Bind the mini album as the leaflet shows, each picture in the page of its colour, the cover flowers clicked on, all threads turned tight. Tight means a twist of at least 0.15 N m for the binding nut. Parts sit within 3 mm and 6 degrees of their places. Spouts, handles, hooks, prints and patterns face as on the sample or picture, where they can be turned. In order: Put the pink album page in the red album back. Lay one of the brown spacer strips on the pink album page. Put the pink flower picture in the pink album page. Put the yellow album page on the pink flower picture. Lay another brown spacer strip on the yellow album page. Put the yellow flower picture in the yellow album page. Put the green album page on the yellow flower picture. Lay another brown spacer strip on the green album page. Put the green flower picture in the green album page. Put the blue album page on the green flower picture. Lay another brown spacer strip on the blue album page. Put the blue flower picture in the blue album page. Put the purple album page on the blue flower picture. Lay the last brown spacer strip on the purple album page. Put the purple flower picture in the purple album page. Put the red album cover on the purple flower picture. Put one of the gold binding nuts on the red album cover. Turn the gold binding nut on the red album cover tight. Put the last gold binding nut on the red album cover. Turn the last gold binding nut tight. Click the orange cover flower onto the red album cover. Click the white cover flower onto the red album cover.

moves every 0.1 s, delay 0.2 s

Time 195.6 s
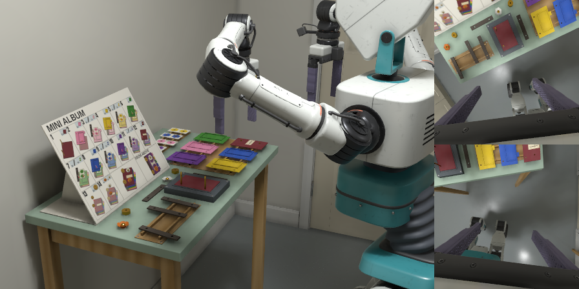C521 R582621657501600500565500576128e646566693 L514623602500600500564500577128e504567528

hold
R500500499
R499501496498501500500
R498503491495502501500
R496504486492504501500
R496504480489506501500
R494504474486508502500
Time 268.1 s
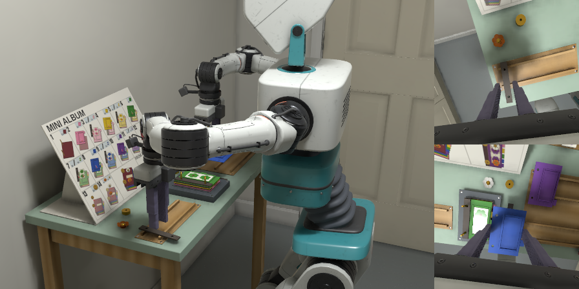C521 R494665649501600501539499592078e523603718 L464675560500600500548500587030e487593490

R487505475
R494509489
R498507497
hold
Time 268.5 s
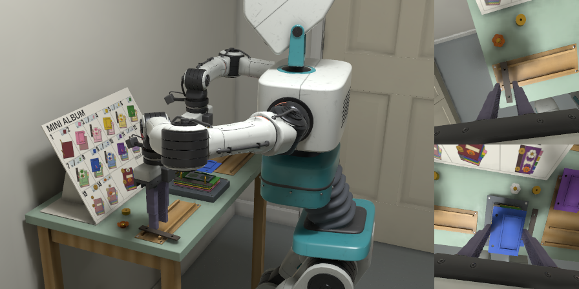C521 R486666633501600501539499592078e511602703 L464675560500600500548500587030e487593490

hold
hold
R500502500
R499504500
R499506501
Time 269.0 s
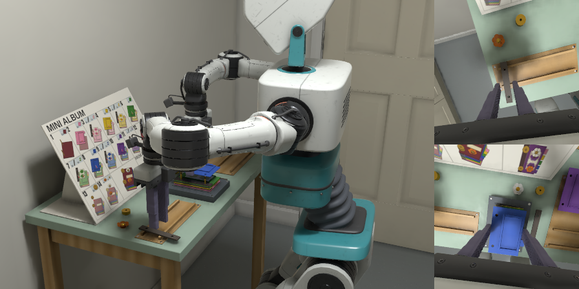C521 R486668632500600500539500592078e511603703 L464675560500600500548500587030e487593490

R500505500
R500503500
hold
hold
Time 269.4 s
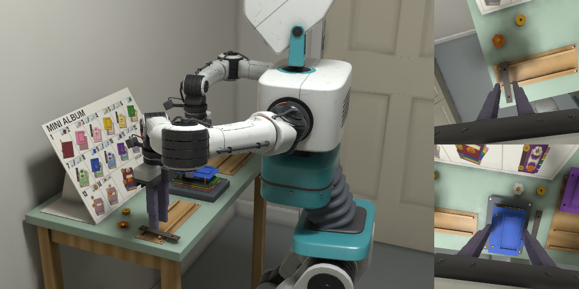C521 R485670632500600500539500592078e511605703 L464675560500600500548500587030e487593490

hold
R500505500 L500507500
R500510500 L500514500
R500512500 L500516500
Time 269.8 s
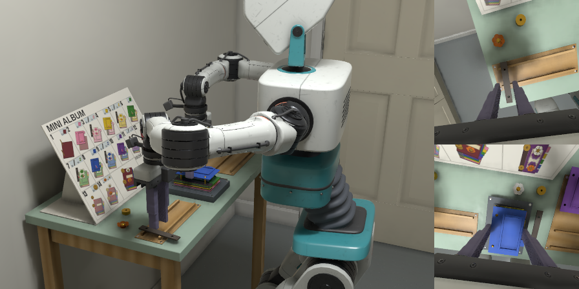C521 R485671632500600500539500592078e511605703 L464675560500600500548500587030e487593490

R500509500 L500513500
R500505500 L501507500
L500502500
hold
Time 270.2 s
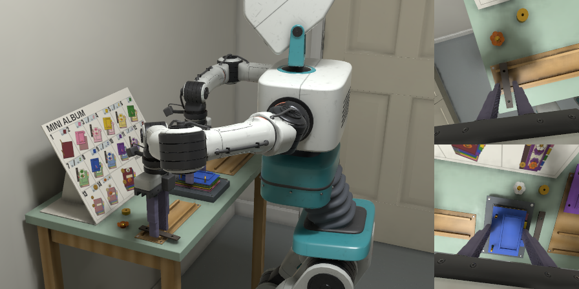C521 R485675632500600500539500592078e511607703 L465681560500600500548500587030e486595491

R500500500500500500510 L500500500500500500484
R500500500500500500509
hold
hold
hold
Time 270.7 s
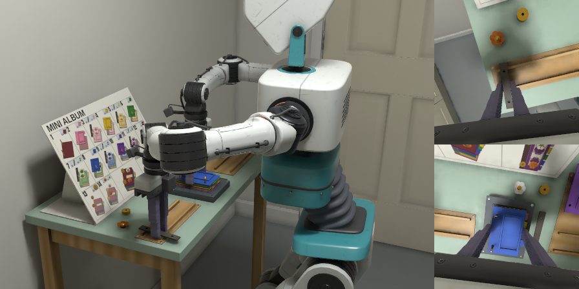C521 R485675632500600500539500592078e511607703 L465682560500600500548500587017e486595491

hold
R500499500 L500499500500500500496
R500493500 L500494500
R500486502 L500487501
R498479511 L500476502e502490500
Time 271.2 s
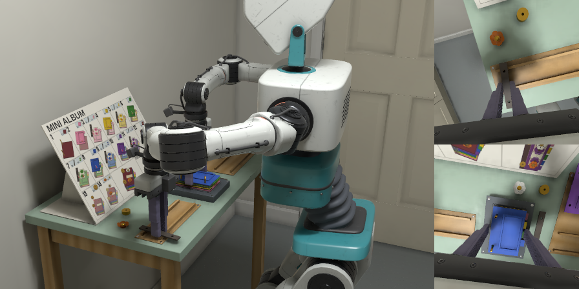C521 R485675632500600500539500592087e511607703 L465682560500600500548500587017e486595491

R494476523500500500466 L502468506e500486503
R491485537 L507469521500499500500e490483515
R488496549 L511476536e480479528
R487501554 L513486545500498499500e474480540
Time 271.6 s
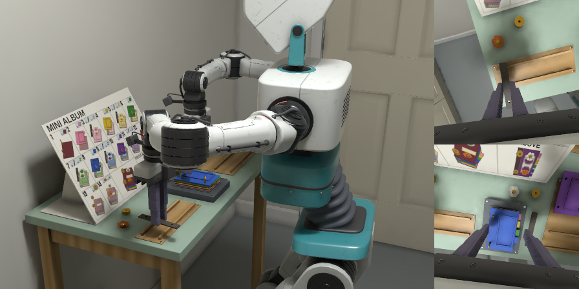C521 R484667637500600500539500592087e513603706 L465672562500600500548500588017e487591491

R487502554 L515495549e473484546
R487502553 L515500550501498500500e476486549
R487502553 L515501550501497500500e479490550
R487502553 L515500550e483491551
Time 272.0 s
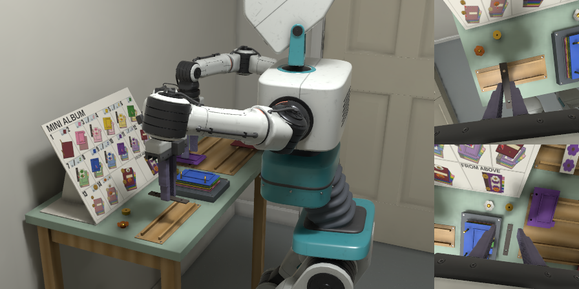C521 R478666659500600499539501592053e525603719 L470665580500600499546501589017e476583507

R487502553 L515500550501498500500e488491553
R487502553 L515500549501498500500
R487502553 L515500549501498500500
R486501553 L513500544501498500500
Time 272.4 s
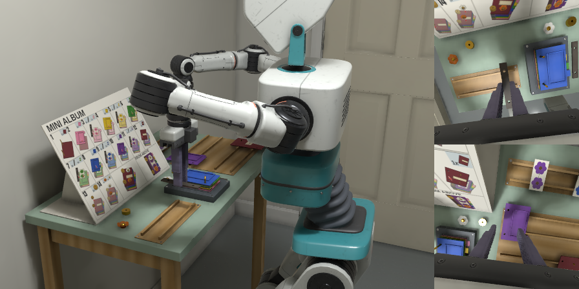C521 R472667683500600499539501592053e534604726 L477665603500600499543501590017e468578531

R486501553 L511501537501498500500
R487502553 L507504524
R487502553e498498500 L503508511
R486501552e493497495 L501506503
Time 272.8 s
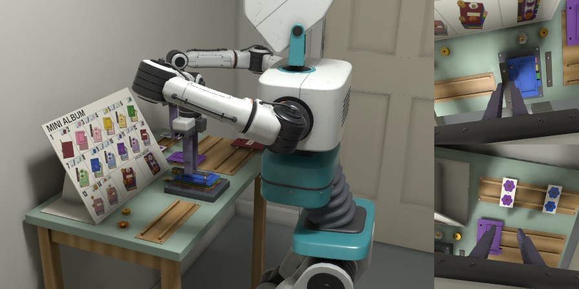C521 R466668707500600499539501592053e537605728 L482665622500600499540501592017e466578552

R486502551e488498493
R488507546e485501491
R490512537
R494515521
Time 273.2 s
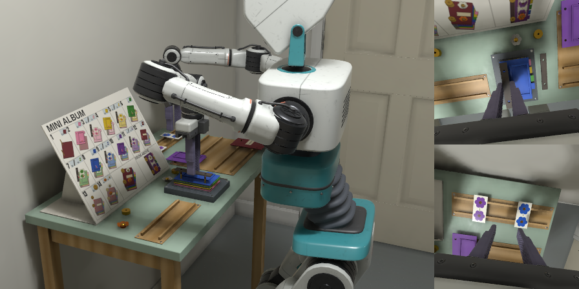C521 R460669730500600499539501592053e534604727 L483667625500600500540500592017e466579555

R496514507
R498508501
hold
hold
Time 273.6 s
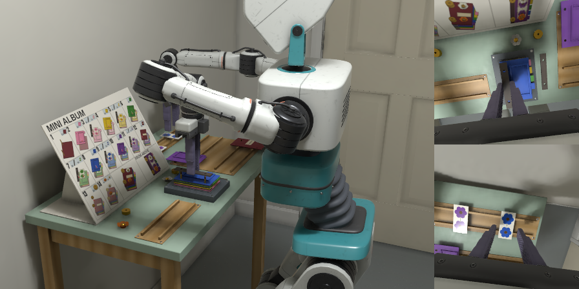C521 R457674741500600499539500592053e530607723 L483667625500600500540500592017e466579555

hold
hold
L499501500
L499503501
L499505501500499500500
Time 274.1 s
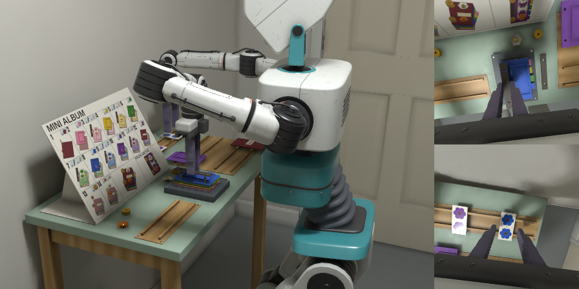C521 R457675741500600500539500592053e530607723 L483667625500600500540500592017e466579555

L500506500
L500504500
hold
hold
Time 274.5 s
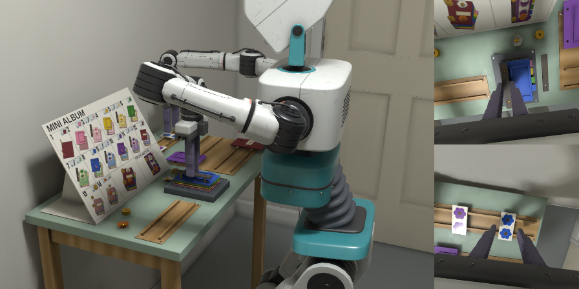C521 R457675741500600500539500592053e530607723 L483669625500600500539500592017e466580555

hold
R500504500
R499508500 L500501500
R499512501 L500504500
R499513501 L500506500
R499512500 L500507500e500500502
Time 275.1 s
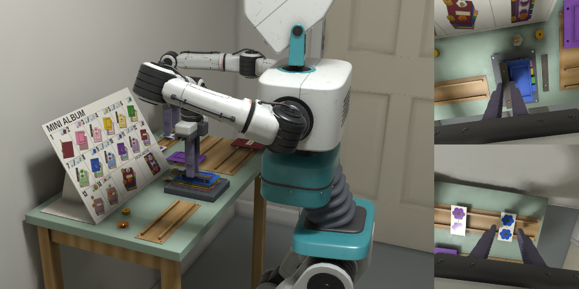C521 R457677741500600500539500592053e530608723 L483669625500600500539500592017e466580555

R499508500 L500507500
R500504500 L500504500
hold
hold
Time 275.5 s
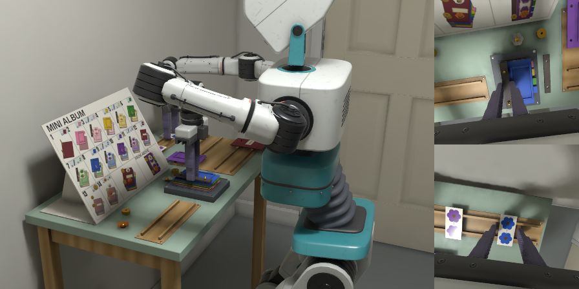C521 R456682741500600500539500592053e529610723 L483672625500600500539500592017e466581556

R500500500500500500484 L500500500500500500510
L500500500500500500509
hold
hold
hold
